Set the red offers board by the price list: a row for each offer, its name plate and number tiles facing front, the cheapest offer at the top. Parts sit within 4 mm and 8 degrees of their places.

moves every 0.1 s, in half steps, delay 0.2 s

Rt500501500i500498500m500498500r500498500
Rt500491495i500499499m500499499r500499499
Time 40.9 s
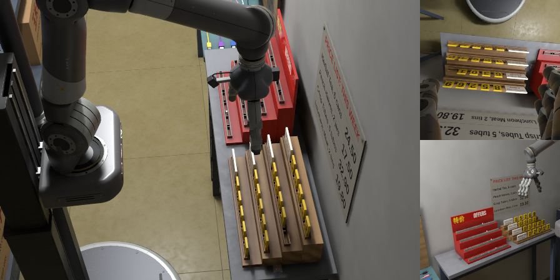C547 R520775521500600500487500599152t500408676i530590678m500590678r470590678e426677513

Rt500507503i500486505m500486505r500486505
Rt500521508i500486504m500486504r500486504
Rt500521508i500486504m500486504r500486504
Rt500521507i500486503m500486503r500486503
Rt500522506i500486503m500486503r500486503
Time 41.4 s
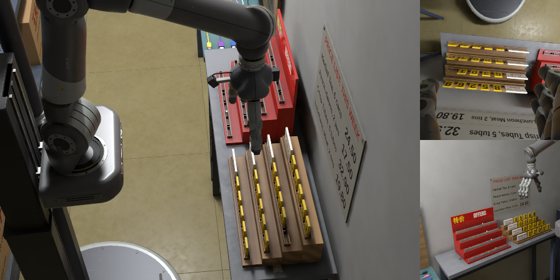C547 R520775521500600500487500599139t500416679i530578682m500578682r470578682e426677513

Rt500522504i500486502m500486502r500486502
Rt500522504i500486502m500486502r500486502
Rt500522502i500486501m500486501r500486501
Rt500522500i500488500m500488500r500488500
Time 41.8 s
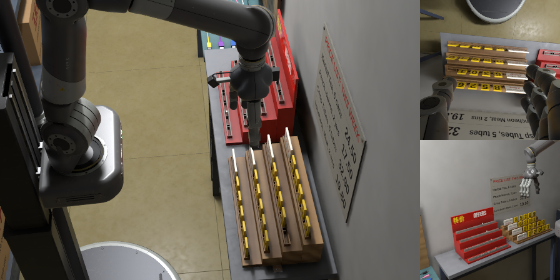C547 R520775521500600500487500599099t500439686i530562685m500562685r470562685e426677513

Rt500520500
Rt500517498i500494499m500494499r500494499
Rt500515497i500494499m500494499r500494499
R499498506502510499500t500512497i500494499m500494499r500494499
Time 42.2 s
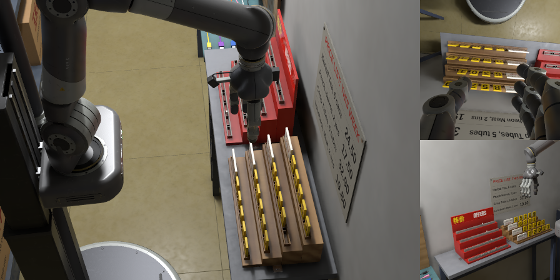C547 R520775521500600500487500599064t500462687i530549685m500549685r470549685e426677513

R500494516506524495500t500511497i500495499m500495499r500495499
R500490526509538492500t500510496i500495499m500495499r500495499
R498486533512552490500t500509496i500496499m500496499r500496499
R499484537514558489500t500508495i500496498m500496498r500496498
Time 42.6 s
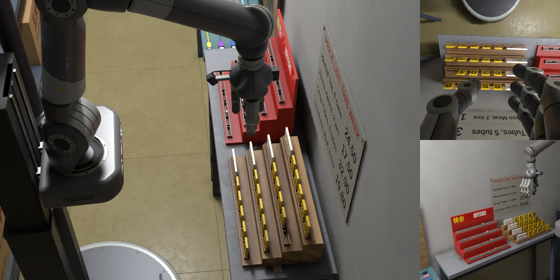C547 R520774525504600504504496600041t500478683i530542684m500542684r470542684e423676514

R496486539516560487500t500508495i500497498m500497498r500497498
R497486541516560487500t500508494i500497498m500497498r500497498
R497486541516560487500t500509494i500496498m500496498r500496498
R497486544516560487500t500508494i500496498m500496498r500496498
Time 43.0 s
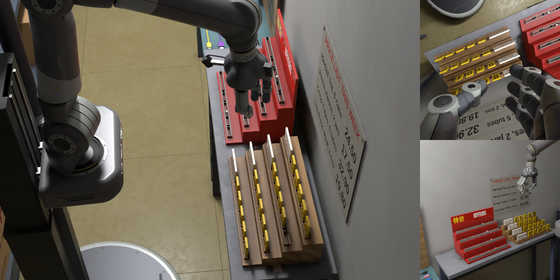C547 R520771532515598510542485589028t500486678i530538682m500538682r470538682e414676516

R497486544516560487500i500495498m500496498r500496498
R496486542516558487500i500496498m500496498r500496498
R496486542516560487500
R496488542514558489500m500498499r500498499
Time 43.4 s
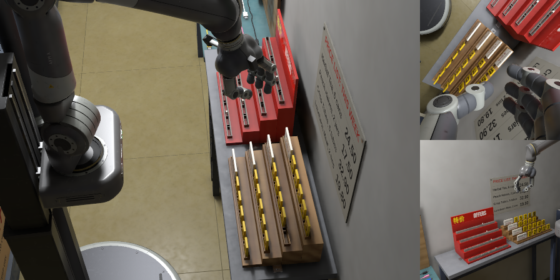C547 R520768542529595511575471559015t500495672i530533679m500533679r470533679e405676518

R497490541514554489500
R499492534511542491500
R499492524508528494500
R500496513505516496500e490502513
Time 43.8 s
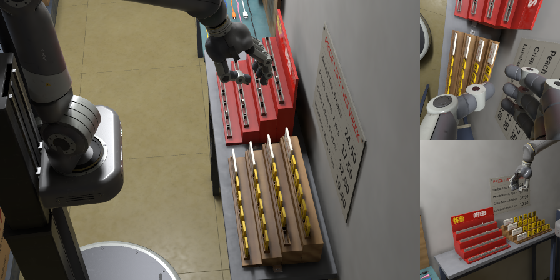C547 R519765551540591506589459519012t500495672i530531678m500531678r470531678e399677522

hold
R500500500
hold
hold
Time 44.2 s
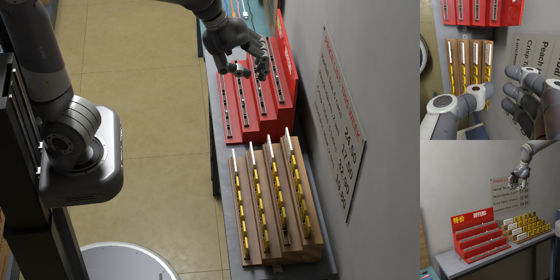C547 R519765553543590504590457509012t500495672i530531678m500531678r470531678e398677523

R500502500
R500510500e500510500
R500520500e500520500
R500528500e500530500
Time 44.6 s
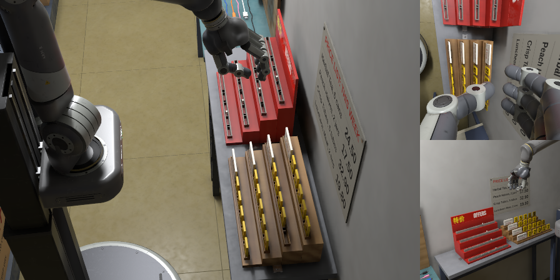C547 R519765553543590504590457509012t500495672i530531678m500531678r470531678e398678523

R500534500e500536500
R500542500e500540500
R500550500e503540500
R500548500e502540499
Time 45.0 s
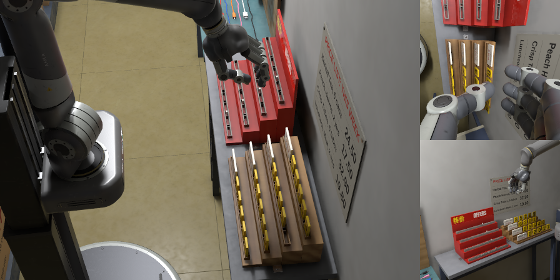C547 R519773553543590504590457509012t500495672i530531678m500531678r470531678e398685523

R500542500e500540500
R499538498e500540500
R499540498e500540500
R500542500e500540500
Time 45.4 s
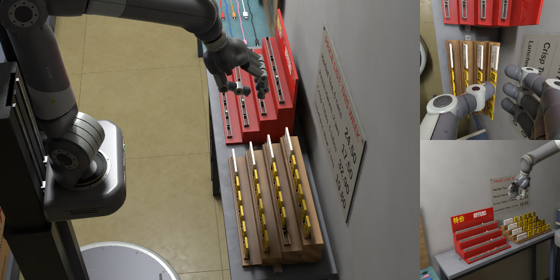C547 R519782553543590504590457509012t500495672i530531678m500531678r470531678e398694523

R502538499e500540500
R502538499e500540500
R500538500e500540500
R500538500e500540500
